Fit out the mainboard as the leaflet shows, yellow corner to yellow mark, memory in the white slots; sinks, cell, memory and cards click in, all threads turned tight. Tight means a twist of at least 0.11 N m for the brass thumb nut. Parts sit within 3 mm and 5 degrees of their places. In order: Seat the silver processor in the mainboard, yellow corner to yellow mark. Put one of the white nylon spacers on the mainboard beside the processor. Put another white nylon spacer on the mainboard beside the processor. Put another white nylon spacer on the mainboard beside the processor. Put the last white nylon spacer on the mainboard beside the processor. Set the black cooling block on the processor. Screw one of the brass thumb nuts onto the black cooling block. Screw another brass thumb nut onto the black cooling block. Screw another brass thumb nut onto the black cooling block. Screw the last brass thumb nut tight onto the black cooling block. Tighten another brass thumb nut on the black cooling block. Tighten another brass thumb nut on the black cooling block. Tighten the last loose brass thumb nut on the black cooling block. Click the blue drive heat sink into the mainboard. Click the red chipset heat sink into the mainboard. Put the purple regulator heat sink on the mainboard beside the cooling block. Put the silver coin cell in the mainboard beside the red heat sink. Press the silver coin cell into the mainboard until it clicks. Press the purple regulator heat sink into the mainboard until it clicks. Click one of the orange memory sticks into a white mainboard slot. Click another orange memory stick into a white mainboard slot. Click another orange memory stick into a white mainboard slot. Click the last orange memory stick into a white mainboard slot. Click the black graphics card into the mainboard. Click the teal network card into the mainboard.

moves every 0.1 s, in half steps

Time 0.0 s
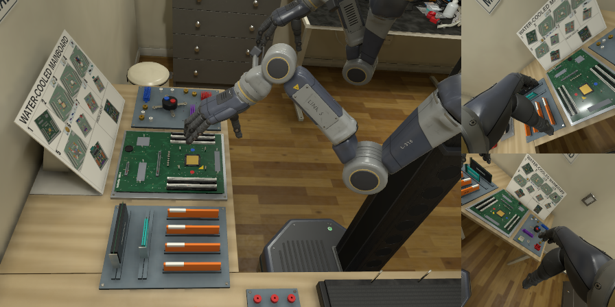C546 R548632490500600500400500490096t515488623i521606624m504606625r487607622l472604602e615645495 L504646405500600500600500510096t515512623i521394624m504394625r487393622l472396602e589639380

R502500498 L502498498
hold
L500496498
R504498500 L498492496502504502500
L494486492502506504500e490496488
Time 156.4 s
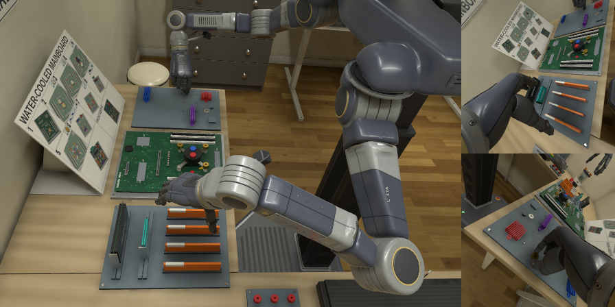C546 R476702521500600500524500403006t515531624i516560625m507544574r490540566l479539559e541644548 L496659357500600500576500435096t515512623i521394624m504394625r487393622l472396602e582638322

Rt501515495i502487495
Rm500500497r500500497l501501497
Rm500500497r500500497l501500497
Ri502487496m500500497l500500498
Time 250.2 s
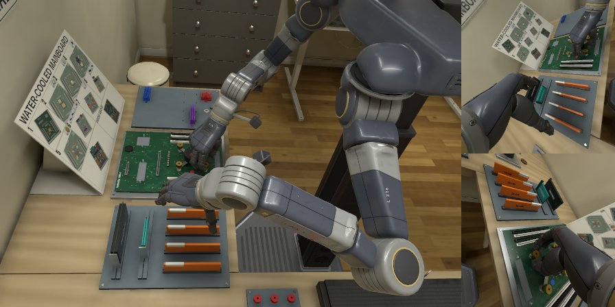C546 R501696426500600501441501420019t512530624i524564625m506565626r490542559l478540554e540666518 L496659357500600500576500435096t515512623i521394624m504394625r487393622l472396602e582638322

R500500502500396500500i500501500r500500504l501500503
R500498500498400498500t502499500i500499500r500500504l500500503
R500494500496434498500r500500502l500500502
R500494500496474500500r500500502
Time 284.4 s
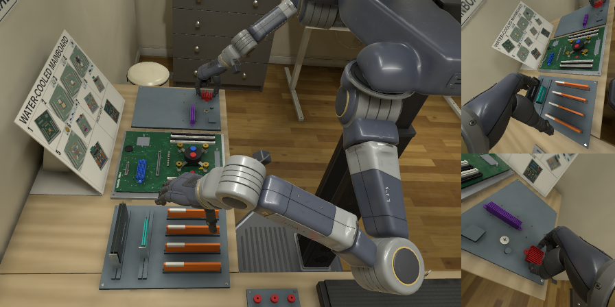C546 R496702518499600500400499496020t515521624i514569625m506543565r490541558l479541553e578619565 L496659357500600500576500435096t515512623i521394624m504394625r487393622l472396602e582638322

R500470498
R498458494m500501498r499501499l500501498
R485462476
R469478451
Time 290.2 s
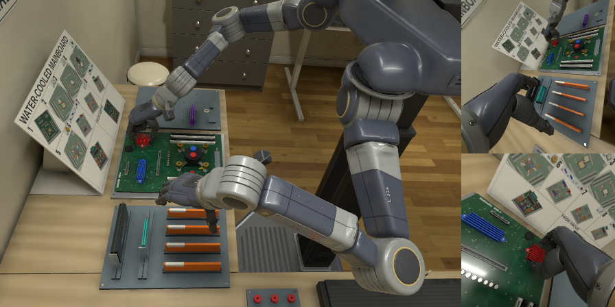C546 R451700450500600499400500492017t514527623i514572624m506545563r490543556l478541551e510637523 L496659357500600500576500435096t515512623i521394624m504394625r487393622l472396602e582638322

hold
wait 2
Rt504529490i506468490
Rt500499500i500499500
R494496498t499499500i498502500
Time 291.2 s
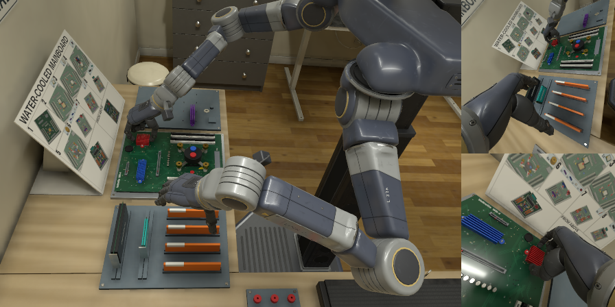C546 R450699449500600499400500492028t514519623i515578624m506545564r490543557l478541551e510636523 L496659357500600500576500435096t515512623i521394624m504394625r487393622l472396602e582638322

Rt501493501i500502501m500498507r500497504l501498505
R502490502t501498501i501498501m500500506r500497504
R502474502t500501501i500498501m500500504r500497504
R502462502m500500503r500500502l500500502
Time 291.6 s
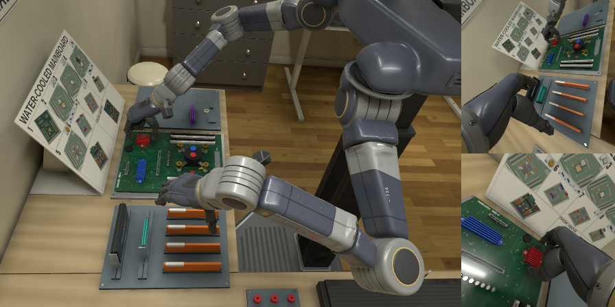C546 R449697450500600499400500492033t515513624i515579625m506544572r490539562l478539556e510635524 L496659357500600500576500435096t515512623i521394624m504394625r487393622l472396602e583638322

R504460500t500502500m500500502r500500502
R502470500t500501500r500500502l500500502e492482502
R502484502r500500502
R502496502l501500502
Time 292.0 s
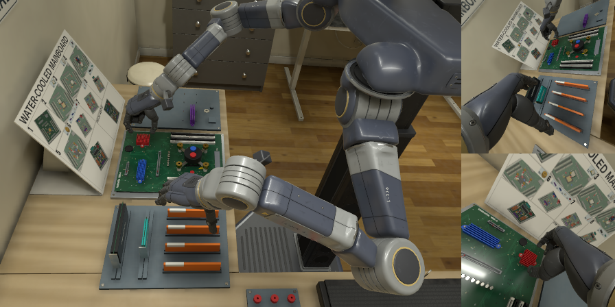C546 R450691449500600499400500492031t515515624i515578626m506543574r490539564l478539558e509632525 L496659357500600500576500435096t515512623i521394624m504394625r487393622l472396602e583638322

Rr500501501
Rr500501501
Rt500499500i501502500m500500501
Rt500494501i502509501m499501512
Rt500484501i505518501m499511532
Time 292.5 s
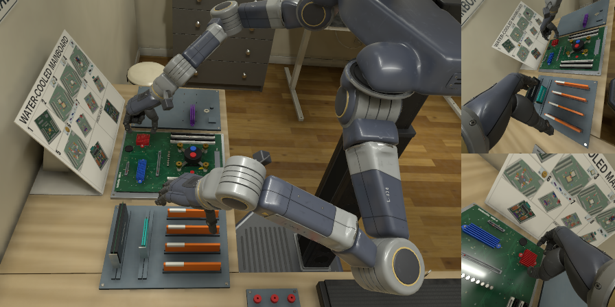C546 R450691449500600499400500492039t515511625i516585627m506543582r490540566l479539559e509632525 L496659357500600500576500435096t515512623i521394624m504394625r487393622l472396602e583638322

Rt500478499i506522499m499539546
Rt500481498i506517498m501559536
Ri504509498m501546516
Rt500495499m501526502
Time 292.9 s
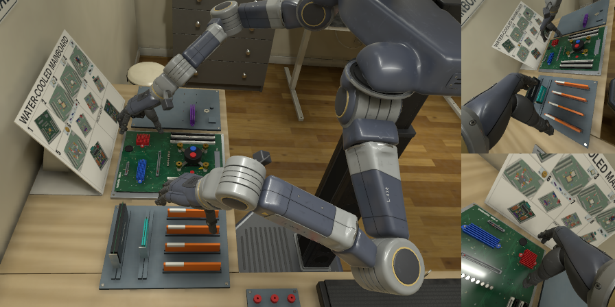C546 R450691449500600499400500492096t515489623i523605624m506600626r490540566l479539559e509632525 L496659357500600500576500435096t515512623i521394624m504394625r487393622l472396602e583638322

hold
hold
R517500518t500508501i500489501m500490499
R531500535t500513501i500485501
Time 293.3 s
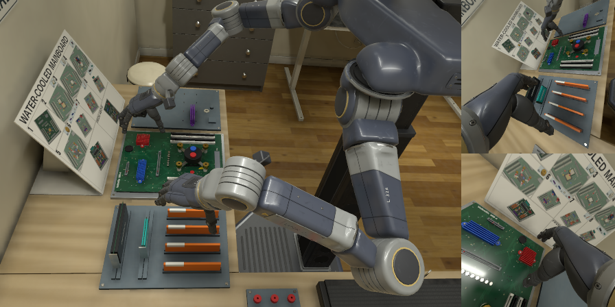C546 R452691452500600499400500492091t515493624i523598626m506599625r490540566l479539559e510633526 L496659357500600500576500435096t515512623i521394624m504394625r487393622l472396602e583638322

R548500553t500515501i500487500m500489500
R562500566t500513500i500489500m500487500e550504565
R566500572t500513500i500488500m500488500e558500570
R566502574t500513500i500488500m500488500e566498568
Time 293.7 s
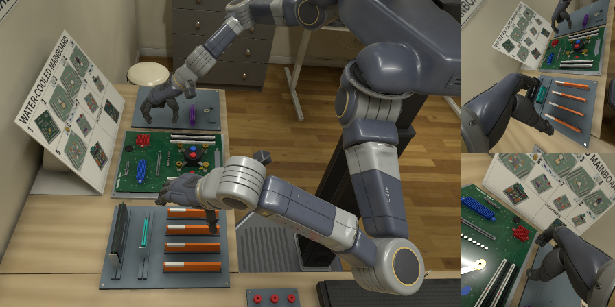C546 R465691466499600499400499492058t515510624i523582625m506584625r490540566l479539559e521634540 L496659357500600500576500435096t515512623i521394624m504394625r487393622l472396602e583638322

R566502572502500500500t500512500i500488500m500488500e570494564
R566502572t500510500i500488500m500488500e574488560
R566502572t500509500i500495500m500489500
R562502570t500502500i500495500m500495500
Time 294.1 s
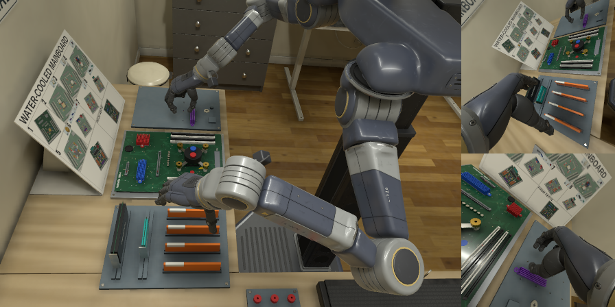C546 R479692482499600499400499492032t515523624i523570625m506570625r490540566l479539559e538632554 L496659357500600500576500435096t515512623i521394624m504394625r487393622l472396602e582638322

R552510556t500503500m500497500
R537518539i500498500
R519520519502500498500t501512497i500495498m500494498r500500498l500500499
R506518506t500504499i500498499m500498499r499500500l500501500
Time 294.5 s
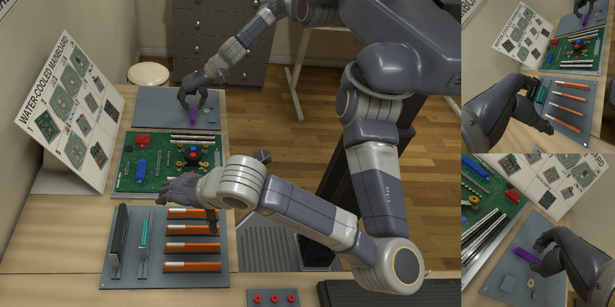C546 R485695489500600500400500492021t515530623i523565624m506565624r490540565l479539559e551631559 L496659357500600500576500435096t515512623i521394624m504394625r487393622l472396602e582638322

R502512502t500499501i500501501m500501501r500500501l500500501
Ri500503501l500500501
R502498500t500497501m500502501
hold
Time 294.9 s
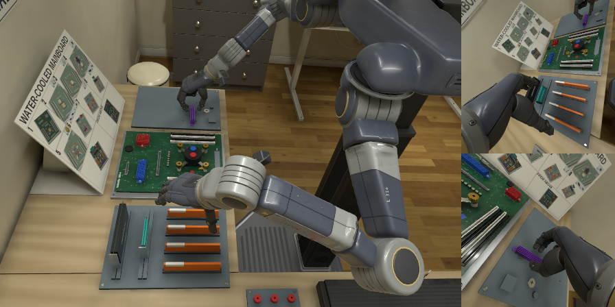C546 R485696489500600500400500492027t515526625i523568625m506568626r490540566l479539560e551631559 L496659357500600500576500435096t515512623i521394624m504394625r487393622l472396602e582638322

hold
hold
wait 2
R502512502
R502524502
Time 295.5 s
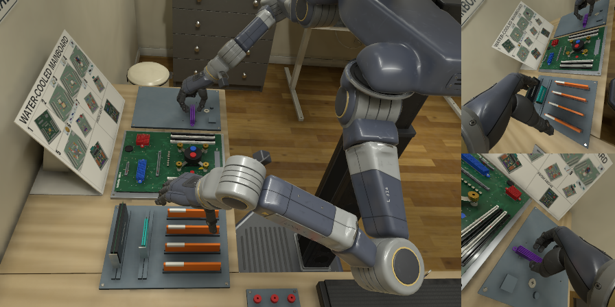C546 R485698489500600500400500492027t515526625i523568625m506568626r490540566l479539560e551632559 L496659357500600500576500435096t515512623i521394624m504394625r487393622l472396602e582638322

R502526500498500500500
R502520500
R502510500e496500498
hold
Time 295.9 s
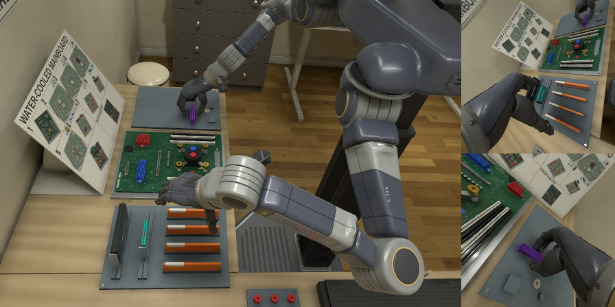C546 R485702489500600499400500492027t515526625i523568625m506568626r490540566l479539560e552634558 L496659357500600500576500435096t515512623i521394624m504394625r487393622l472396602e582638322

hold
R502500500
Rt500506500i500497500m500495500
Ri500496500
Rt500506500i500496500m500494500
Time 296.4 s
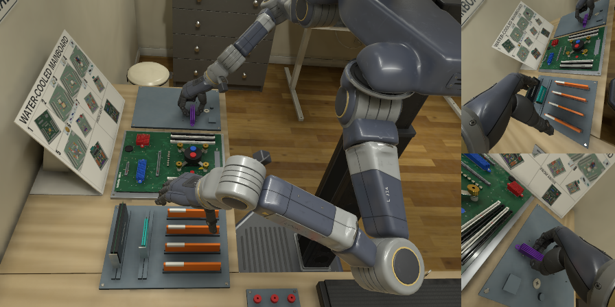C546 R485702489500600499400500492019t515531625i523565625m506564626r490540566l479539560e551633558 L496659357500600500576500435096t515512623i521394624m504394625r487393622l472396602e582638322

Rt500505500i500496500m500494500
Rt500505500i500496500m500494500
Rt500500499i500496500m500499499
Rt500500499i500495500
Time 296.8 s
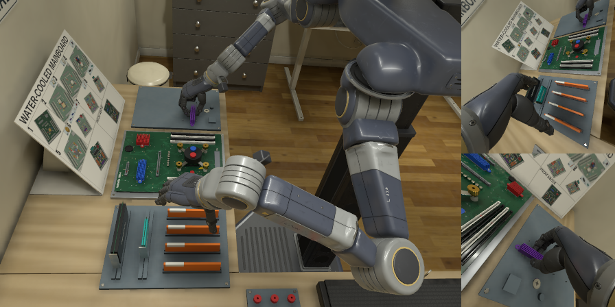C546 R485702489500600499400500492014t515532625i524561625m506561626r490540566l479539560e551633558 L496659357500600500576500435096t515512623i521394624m504394625r487393622l472396602e582638322

Rt500505499i500499500m500496499
Rt501512497i500498499m500494498r500500498l500500498
Rt501517495i499496498m500492497r500500497
Rt501518495i499494498m499491497l501500497
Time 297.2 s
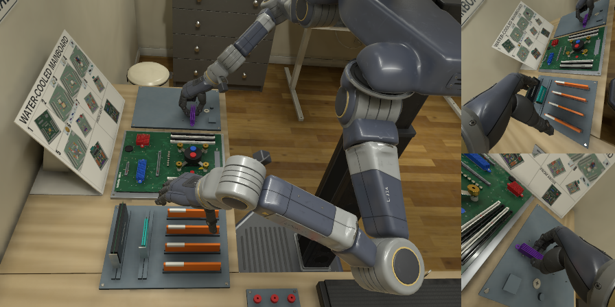C546 R485702489500600499400500492011t515534624i524560625m507560626r490540564l479539558e551633558 L496659357500600500576500435096t515512623i521394624m504394625r487393622l472396602e582638322

Rt501516495r500500497
Ri499494498m499491496r500500497l501501497
hold
Rr500500497l500500498
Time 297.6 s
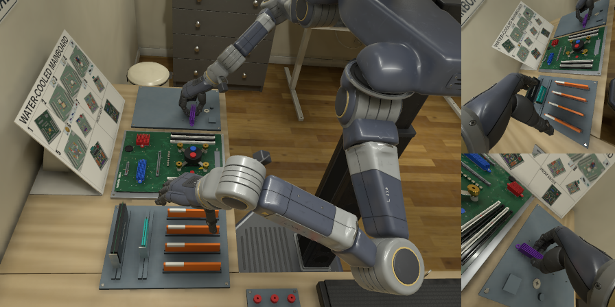C546 R485702489500600499400500492011t515534625i524560625m506559626r491540560l479540555e551633558 L496659357500600500576500435096t515512623i521394624m504394625r487393622l472396602e582638322

R502498502l500500498
R502486502r499500497l500500498
R500472500
R502458500r500501498l500501498
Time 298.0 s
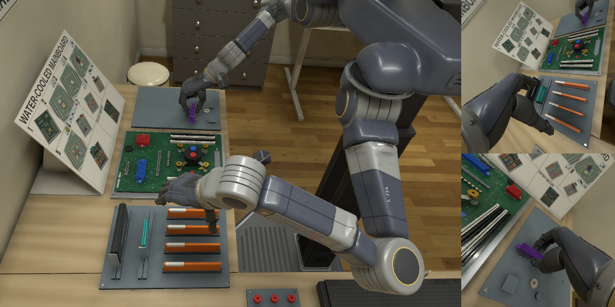C546 R485698489500600499400500492011t515534625i524560625m506559626r490540558l479540553e551632559 L496659357500600500576500435096t515512623i521394624m504394625r487393622l472396602e582638322

R502448500
R504444496
R508448486r499502499l500501499
R521466457e464504487
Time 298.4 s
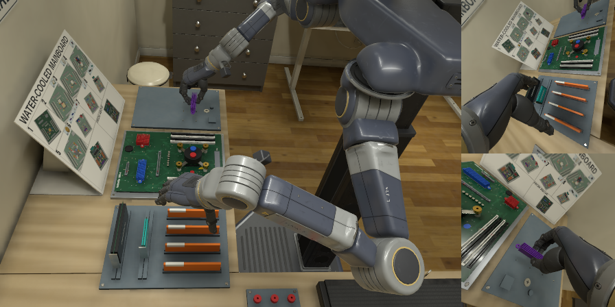C546 R486686487500600499400500492011t515534625i524560625m506559626r490542556l478541551e549627560 L496659357500600500576500435096t515512623i521394624m504394625r487393622l472396602e582638322

R532486429e445530468
R539496411500498500500e434550448
R543498403e428558432
R545498403e428560418
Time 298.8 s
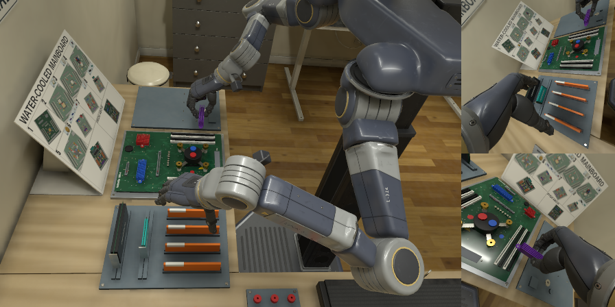C546 R495686467500600499400500491011t515534625i524560625m506559626r490542556l478542551e536637550 L496659357500600500576500435096t515512623i521394624m504394625r487393622l472396602e582638322

R545498403500498500500e433558408
R545500403e441554398
R545500405500498500500e451550389
R543502409e463544389
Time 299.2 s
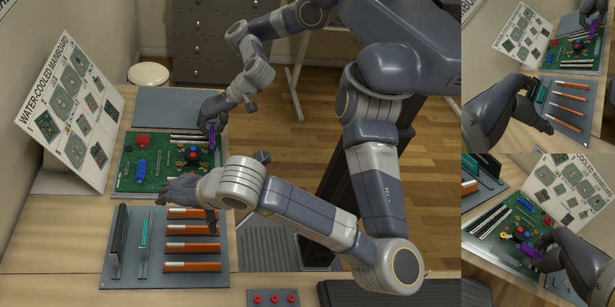C546 R505686445500600500400500490011t515534625i524560625m506559626r490542556l478542551e522649528 L496659357500600500576500435096t515512623i521394624m504394625r487393622l472396602e582638322

R540506417500498500500e475534399
R526516445
R513524476
R506532496
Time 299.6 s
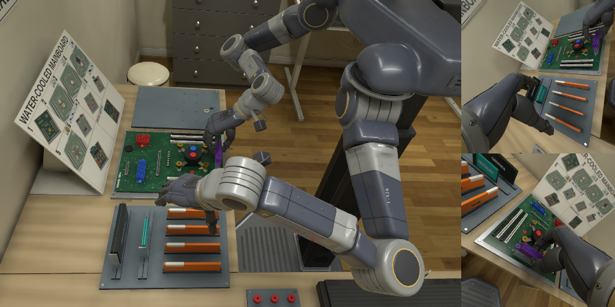C546 R509690435500600500401500490011t515534625i524560625m506559626r490542556l478542551e520654513 L496659357500600500576500435096t515512623i521394624m504394625r487393622l472396602e582638322

R502532502
R500526502
R502518502
R502510502t500515496m500490496r500501500
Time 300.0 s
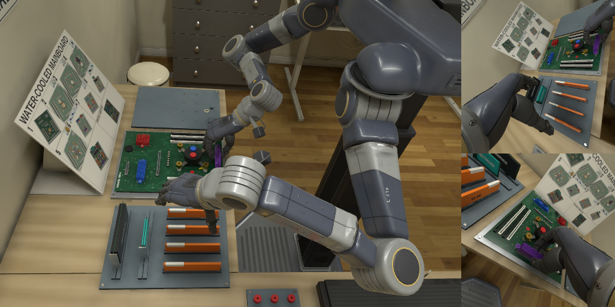C546 R509695435500600500401500490011t515534625i524560625m506559626r490542556l478542551e521655515 L496659357500600500576500435096t515512623i521394624m504394625r487393622l472396602e582638322

hold
hold
hold
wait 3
R502500502502498500500
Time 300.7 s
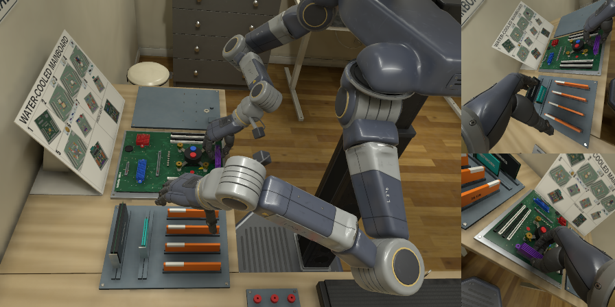C546 R509695435500600500401500490011t515534625i524560625m507559626r490543556l478542551e522655515 L496659357500600500576500435096t515512623i521394624m504394625r487393622l472396602e582638322

R502502504
R502504504500498500500
R502504502500498500500
R502506502
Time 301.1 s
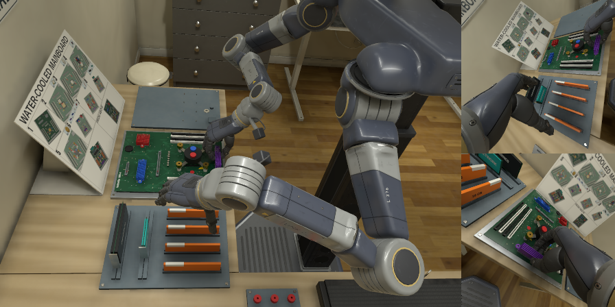C546 R509696435500600501401501488011t515534625i524560625m507559626r490543556l478542551e521655515 L496659357500600500576500435096t515512623i521394624m504394625r487393622l472396602e582638322

R502506502
hold
hold
hold
R502494500
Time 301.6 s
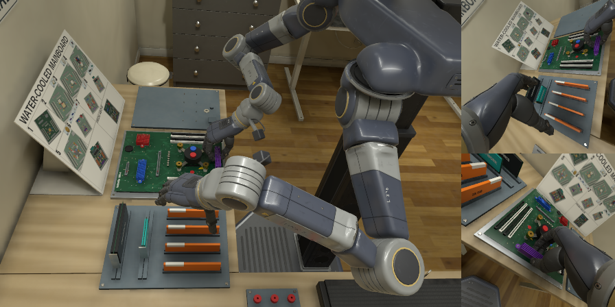C546 R509697435500600501401501488011t515534625i524560625m507559626r490543556l478542551e522655515 L496659357500600500576500435096t515512623i521394624m504394625r487393622l472396602e582638322

R502488500
R502494502
R504502504502502500500e496496496
R504500502e494496496
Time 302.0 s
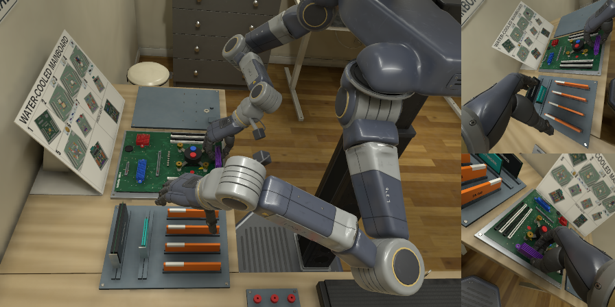C546 R509696435501600501401501488011t515534625i524560625m507559626r490543556l478542551e521655515 L496659357500600500576500435096t515512623i521394624m504394625r487393622l472396602e582638322

R502494502e496498498
R502498502
R502504502
R502506502t500515495m499490495
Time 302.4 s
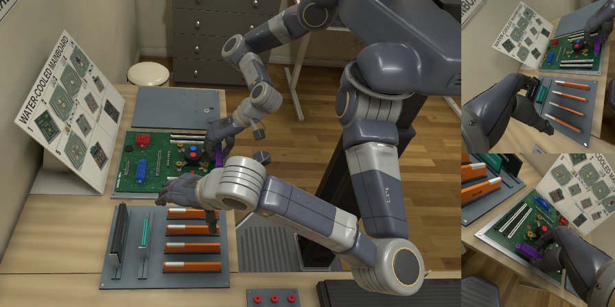C546 R509696435501600502401501489011t515534625i524560625m507559626r490543556l478542551e521655514 L496659357500600500576500435096t515512623i521394624m504394625r487393622l472396602e582638322

R502506502
hold
R502502502
hold
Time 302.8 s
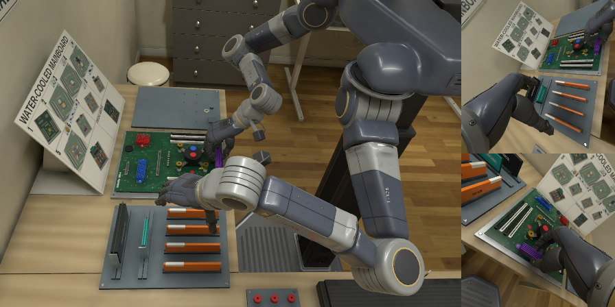C546 R509697435501600502401501489011t515533625i523560625m506559625r490543556l478542551e521655514 L496659357500600500576500435096t515512623i521394624m504394625r487393622l472396602e582638322

hold
R502502502t500521492i499492497m499488494l500500501
R502504502t503538481i497483493m499480488r500499501
R502506502t508552464i496475487m498472481
R500508504t508553463i496474487m499472481
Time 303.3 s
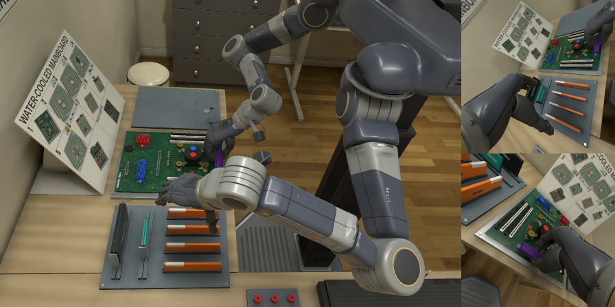C546 R509698435500600502401501489009t515535624i522559625m506558625r490542557l478542552e521655514 L496659357500600500576500435096t515512623i521394624m504394625r487393622l472396602e582638322

R500512504m499471481r500501499
R500514502500500498500
R500518504l501500499
R502522504
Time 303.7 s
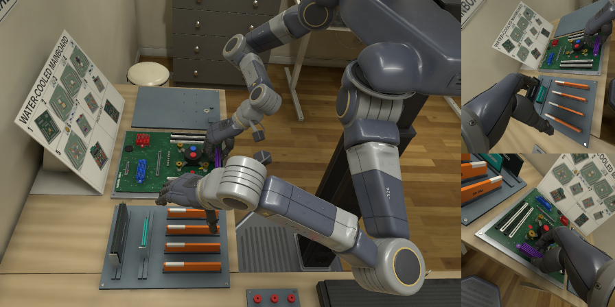C546 R509698435501600501401501488009t516535624i523560625m506558624r490543556l478542551e522655515 L496659357500600500576500435096t515512623i521394624m504394625r487393622l472396602e582638322

R502526504t509552461i496473486m498473483
R502530504
R502532504
R502534502
